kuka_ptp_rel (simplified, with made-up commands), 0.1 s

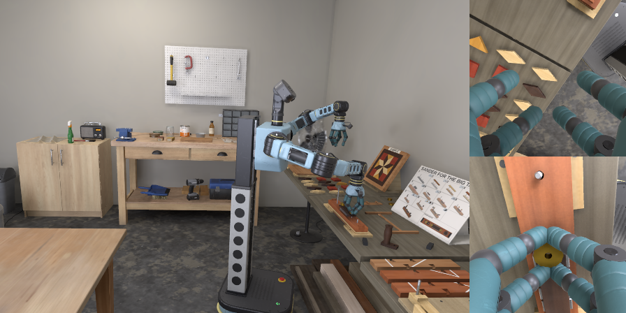R joints 81 39 -94 98 -98 81 50, 472 -137 78, 0 0 -100, -98 -18 0, 0, tips 19 -6 131, 19 5 131, -19 8 130, -19 -4 130. L joints 121 63 -92 113 114 -107 100, 393 250 347, 0 -1 -100, -69 -73 0, 48, tips 19 32 131, 19 -32 131, -19 -13 131, -19 13 131. Torso joints 680. Base. Camera 236 -1767 660, -22 95 -21, 97 23 4

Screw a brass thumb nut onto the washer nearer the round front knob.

R: PTP_REL {A1 -0.03, A2 0.08, A3 0.11, A4 0.12, A5 -0.05, A6 0.08, A7 12.50}
L: PTP_REL {A1 0.05, A2 -0.03, A3 0.03, A4 -0.03, A5 0.05, A6 -0.05, A7 0.02}
L: GRIP(48.2)
